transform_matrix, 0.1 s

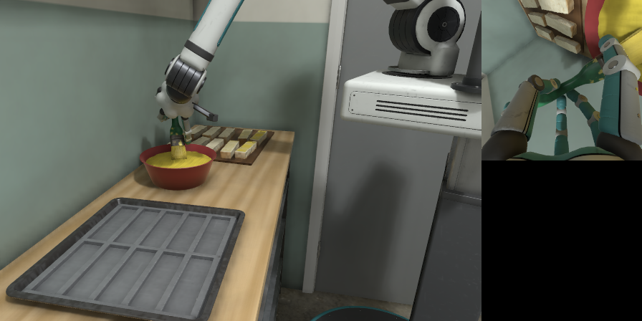R 634 182 999, 67 -57 -47, 64 77 -1, 18, tips 0 -17 147, 89 -29 145, 10 13 147, -11 14 147, -96 -31 142. Base. Camera -24 902 1205, 49 -80 -34, -85 -52 2
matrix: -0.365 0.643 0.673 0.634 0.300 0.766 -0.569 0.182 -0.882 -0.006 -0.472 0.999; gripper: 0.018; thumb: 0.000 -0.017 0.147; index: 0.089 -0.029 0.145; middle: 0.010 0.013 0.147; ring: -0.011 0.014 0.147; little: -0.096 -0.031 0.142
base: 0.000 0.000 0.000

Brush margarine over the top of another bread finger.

matrix: -0.361 0.643 0.676 0.643 0.299 0.766 -0.569 0.175 -0.883 -0.004 -0.469 1.014; gripper: 0.003; thumb: 0.000 0.014 0.125; index: 0.090 -0.030 0.145; middle: 0.012 -0.008 0.137; ring: -0.013 -0.010 0.135; little: -0.096 -0.031 0.143
